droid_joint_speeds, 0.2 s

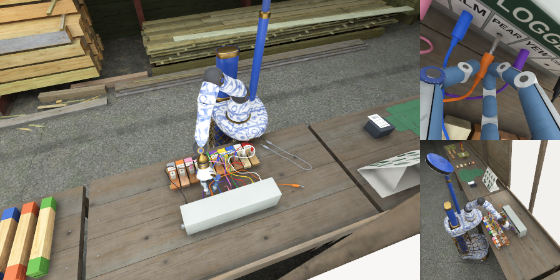R joints 60 40 14 110 51 17 -8, 475 -334 64, 50 -1 -87, 1 -100 2, 6, tips 0 -23 146, 7 1 148, -3 1 146. Torso joints 579. Base. Camera 962 -458 1092, -61 18 -77, 31 95 -3

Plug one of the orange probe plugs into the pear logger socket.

[-0.06, 0.02, -0.03, -0.05, -0.02, 0.01, 0.06, 0.91, 0.000, 0.000, 0.000, 0.000, 0.000, 0.000, 0.000, 0.000, 0.000, 0.000, 0.000, 0.000, 0.00]
